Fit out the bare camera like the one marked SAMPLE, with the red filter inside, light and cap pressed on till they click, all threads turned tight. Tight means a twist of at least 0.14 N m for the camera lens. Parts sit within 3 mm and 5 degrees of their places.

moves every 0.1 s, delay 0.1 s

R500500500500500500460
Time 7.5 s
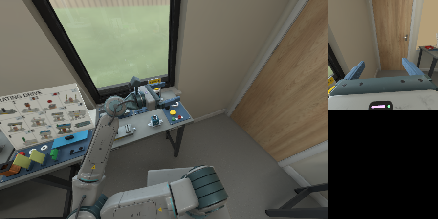C548 R511576345586507550550500413110e445622245

R502506505499497502460
R504516512497492505460
R506524517495487508460
R506528520493485509466e506465481
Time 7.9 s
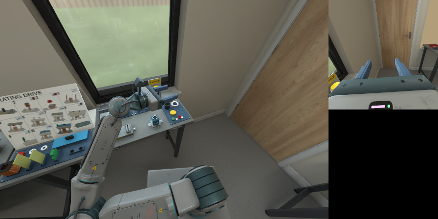C548 R512581348582512556556500417053e446619243

R506530521492484510500e508458482
R506531522492484509500
R506531520491484509500
R507531520491484508500e525423490
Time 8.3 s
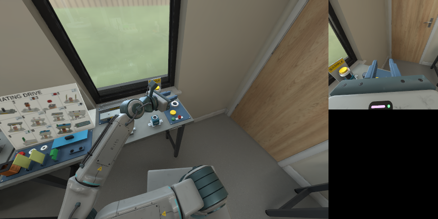C548 R514593357566528570573500431034e449603236

R507531519491484508500e536410497
R507531519490484507500e546406507
R507531518489483507500e555409519
R507532517489483506500e560417530
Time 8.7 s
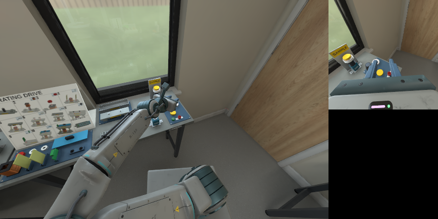C548 R517605364546545577586499449034e462569236

R508531516489484506500e563428538
R507532515489484505500
R509532514489484504500
R509532512489484503500e565461549
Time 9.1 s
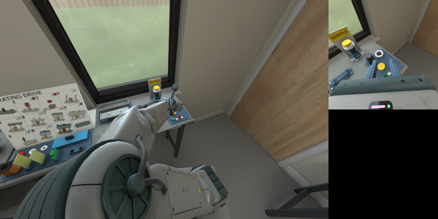C548 R519619371524560577595499470034e486540250

R510529509489485503500e559472545
R509526504490487502500e551482538
R509524501491488502500e546488532
R509522500493490501500e537493527
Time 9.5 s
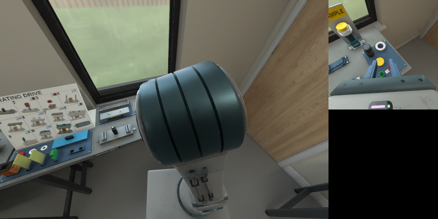C548 R523631374507571570600499490034e510527269

R509519500495492500500
R507517499495493500500
R507517498495493500500
R507518499495494500500
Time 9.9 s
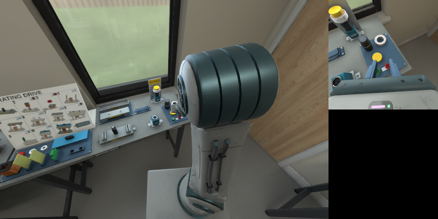C548 R526639374499577564600500502034e522525279

R505523498496495500500
R504526499496496500500
R503518499498497500500
hold
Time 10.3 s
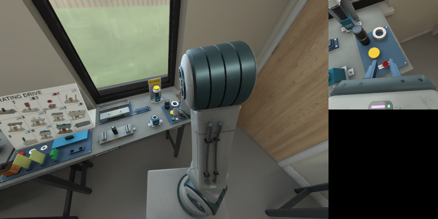C548 R528648373495581559600500509034e523527289

hold
hold
hold
R500501500
R502507499
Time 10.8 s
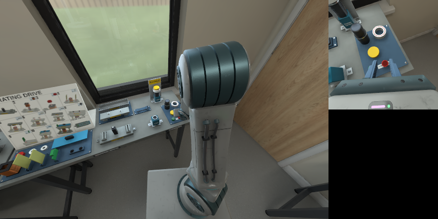C548 R528649373494580559600500510034e522528290

R505513499
R504515503
R501513506
R499510507e486509515
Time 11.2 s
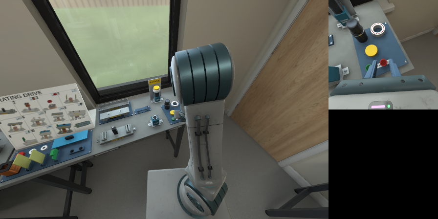C548 R530653373494580559600500509034e518530295

R500508505
R500504503
hold
hold
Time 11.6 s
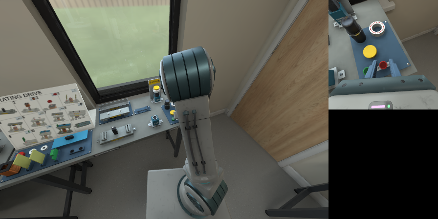C548 R529656375494580559600500509034e514533300

R500500500500500500466
hold
hold
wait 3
R496487499500499500500
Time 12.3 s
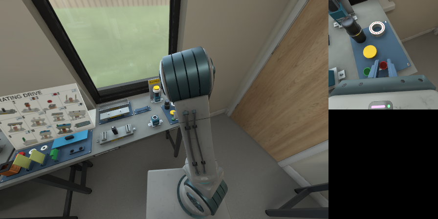C548 R529656375494580559600500509022e514533300

R489474497500497500500
R474468494500493500500
R460471491500490500500
R451475490500487500500
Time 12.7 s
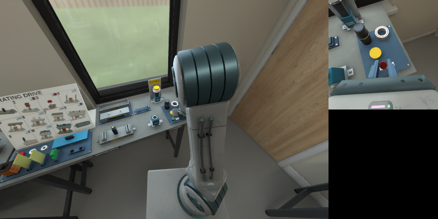C548 R524648374492580559599500514022e521528291

R451478489500487500500
R459484491500489500500
R469489493500492500500
R483494496
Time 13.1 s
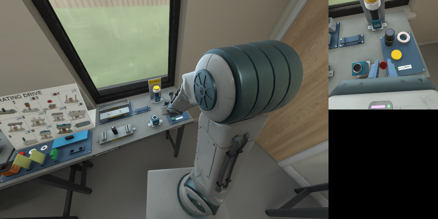C548 R506639370482580557595499531022e529525281

R494497499499498501500
hold
hold
hold
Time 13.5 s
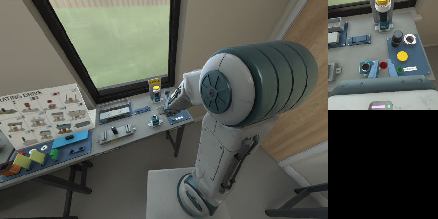C548 R501637369480580556594500534022e531524280

R492501497
R485501495
R480502494e486501497
R478503493
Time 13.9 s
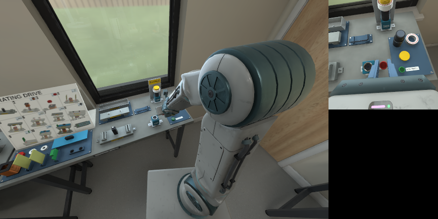C548 R498638368479581555594500535022e530524280

R472503491
R472503491
R480506493e478504496
R490510497
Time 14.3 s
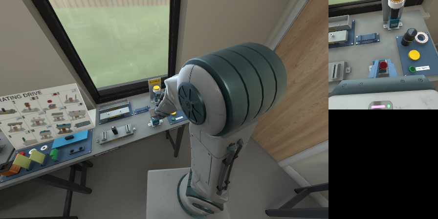C548 R489639365480581556594500534022e521525277

R497512499
R499511499
R500507499
hold
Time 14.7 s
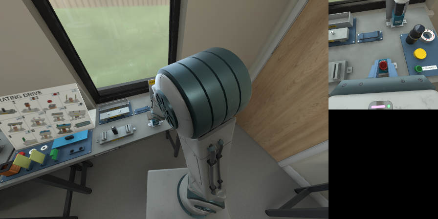C548 R486643364480581556594500534022e514527278

hold
R500502500499500500512
hold
R500501500500500500500
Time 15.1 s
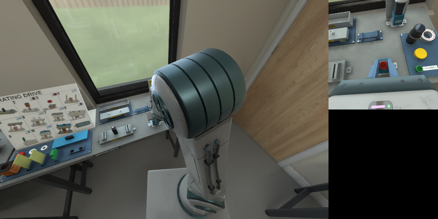C548 R486644364480581556594500534034e513527278

hold
R500499500
R501497502498500500500
R502493504498500499500
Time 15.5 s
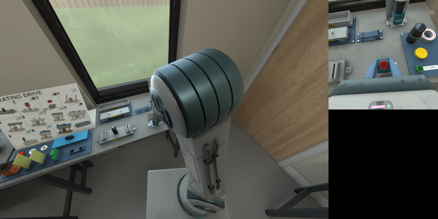C548 R486644364480581556594500534034e513527278

R504491506498500499500
R503491505498500499500
R505490506498500499523
R506493507497500498500
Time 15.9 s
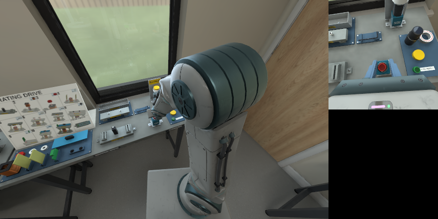C548 R487641366481583553594500534034e521526281

R506495509496500498500
R506498510495500498500
R506499509495500499500
R505499509495500499500
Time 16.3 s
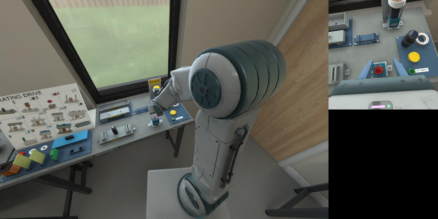C548 R489639369483586549594499534057e528525285

R505499509496500498500
R506498510496500498500
R510499516492500497500e509505520
R517500526487500496500e515510534
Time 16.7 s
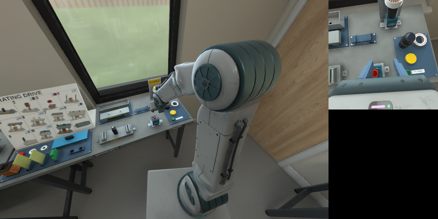C548 R491638373485589543594499534057e530526289

R522500533484500495500e518514543
R522499533483500494500e519519546
R522498533483500494500e520523548
R522499533483500494500e520528550
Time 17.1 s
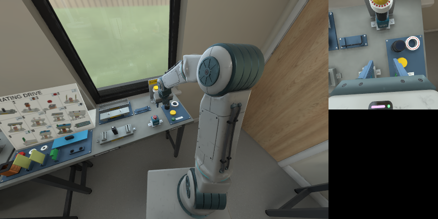C548 R499638385491597524594500535057e536532305

R520499529485500494500e518529545
R515499523488500495500e514526536
R509499514493500497500e508517522
Re503507509
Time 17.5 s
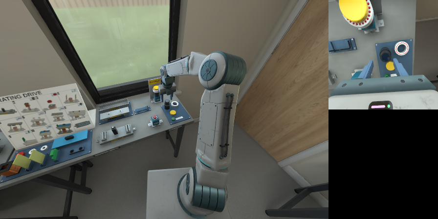C548 R506637397499600502594500535057e544543323

R501500500
hold
hold
R499510501e504505505
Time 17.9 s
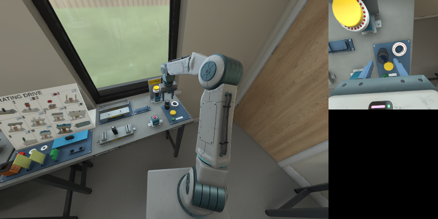C548 R507637398500600500594500535057e545545325

R499524501e508512512
R500534501
R499533500
R499524500
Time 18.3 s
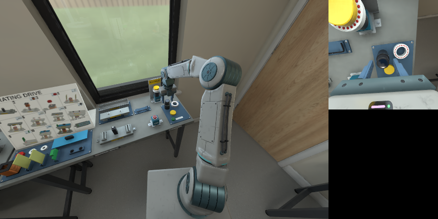C548 R507645398500600500594500535057e546548329

R499514500
R500506500
hold
hold
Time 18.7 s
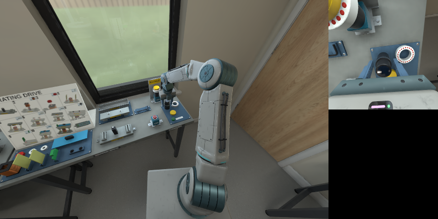C548 R506652398500600500594500535057e546551331

R501500500500501500460
R501499500500501500460
R500500500500500500460
R500499500500499500490
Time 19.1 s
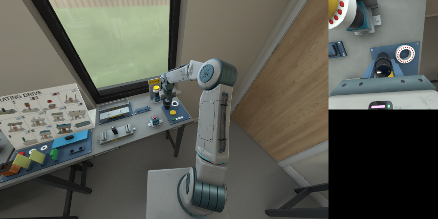C548 R507652398500600500594500534042e546551331

R500499500500500500490
R500500500500500500490
R500500500
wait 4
R498486496500498500500
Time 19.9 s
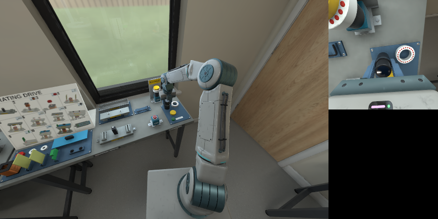C548 R507652398500600500594500535042e546551332

R495473490500495500500e510490489
R490468479500489500500e517489485
R487474470499483500500e519490485
R484480465499480500500e518492486
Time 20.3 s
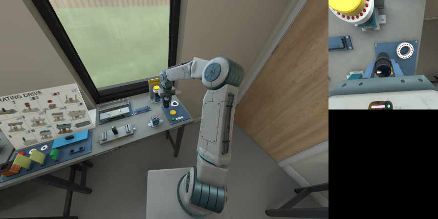C548 R505644394500600501591500542042e550548328

R483483464500480500500e518494489
R483486465499480500500e518498492
R483486466499480500500e516500494
R485488470499483499500e516503498
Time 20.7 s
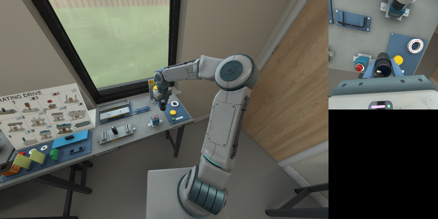C548 R498637380500600500575500566042e557545323

R488490475500486500500e515505501
R493494486500492500500e510505502
Re504503501
hold
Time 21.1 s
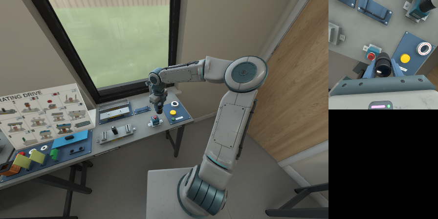C548 R494632370500600501561499580042e563546322

hold
R492501490e503505505
R485503482e505510511
R483505479e504511512
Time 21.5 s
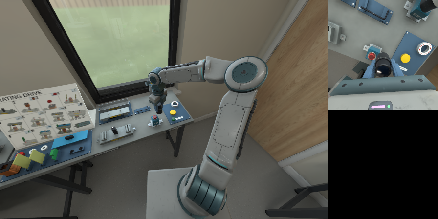C548 R492632369500600500561499580042e563547323

R485506483e499507509
R491509489e497504506
R496511495e497503504
R499512498499500501500e499504504
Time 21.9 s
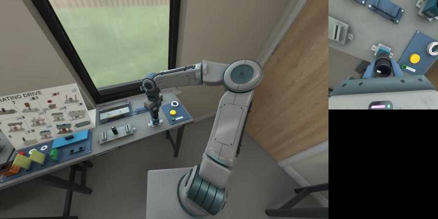C548 R487635362501600501561499580042e563550327

R500511500
R500510500
hold
hold
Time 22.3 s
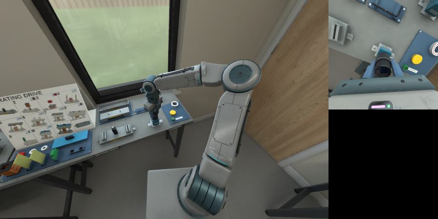C548 R486638362500600501561499579042e563551328

hold
R499497501
R502485500
R509480508
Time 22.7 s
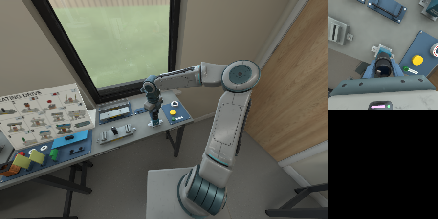C548 R487638361499600500561500579042e563551327

R517478518
R522481524501500500500
R520495522
R514504515
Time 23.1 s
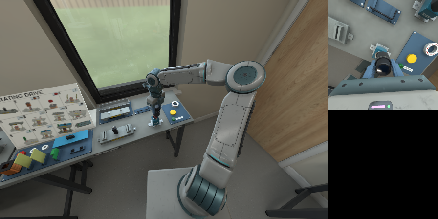C548 R490631366497600498560503580042e567551327

hold
R501508501
hold
R495505498
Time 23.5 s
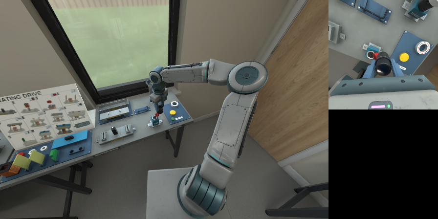C548 R494631370500600500560500580042e567551326

hold
hold
hold
R497506498
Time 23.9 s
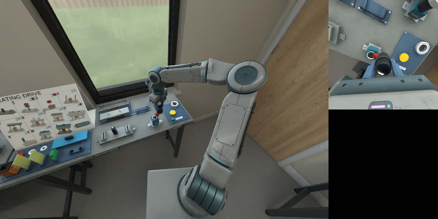C548 R494631370501600501560499580042e567551326

hold
hold
R499506498
hold
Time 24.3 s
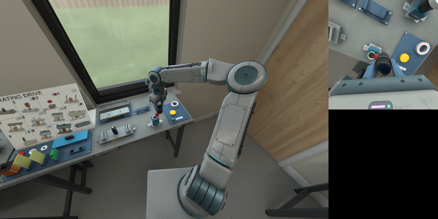C548 R493631370500600501560499580042e567551326

hold
hold
R492507489
R485507480
